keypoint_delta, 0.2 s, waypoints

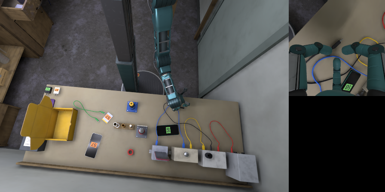R 287 1027 248, 47 87 -14, 16 -25 -95, 25, tips 0 -21 137, 18 11 137, -18 11 137. Base. Camera 1072, 1 95 30, 100 -1 0

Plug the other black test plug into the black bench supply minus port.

R508510495496503508499502500t500499501i500500500m500500500 B500500500
